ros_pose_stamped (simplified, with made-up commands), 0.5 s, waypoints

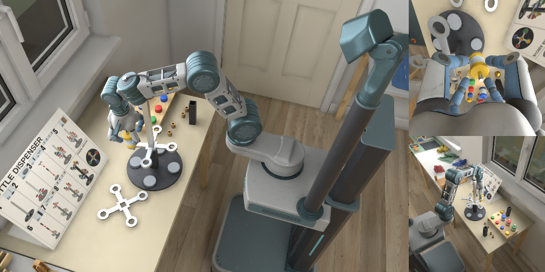R 630 78 208, 3 -14 -99, 80 -59 10, 57, tips 0 -38 158, 38 0 157, 0 38 157, -38 0 157. Base. Camera 136 819 1281, 16 -60 -78, -96 -29 2
pose: {position: {x: 0.6298, y: 0.0780, z: 0.2082}, orientation: {x: 0.892, y: 0.446, z: -0.019, w: 0.068}}
gripper: {position: 0.0567}
thumb: {thumb_x: 0.0000, thumb_y: -0.0376, thumb_z: 0.1576}
index: {index_x: 0.0377, index_y: 0.0000, index_z: 0.1575}
middle: {middle_x: 0.0000, middle_y: 0.0381, middle_z: 0.1570}
ring: {ring_x: -0.0377, ring_y: 0.0000, ring_z: 0.1571}
base: {forward: 0.0000, left: 0.0000, turn_left: 0.000}

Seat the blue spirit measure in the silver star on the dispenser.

pose: {position: {x: 0.6367, y: 0.0611, z: 0.2438}, orientation: {x: 0.894, y: 0.443, z: -0.021, w: 0.063}}
gripper: {position: 0.0566}
thumb: {thumb_x: 0.0000, thumb_y: -0.0372, thumb_z: 0.1577}
index: {index_x: 0.0375, index_y: 0.0000, index_z: 0.1575}
middle: {middle_x: 0.0000, middle_y: 0.0385, middle_z: 0.1570}
ring: {ring_x: -0.0378, ring_y: 0.0000, ring_z: 0.1570}
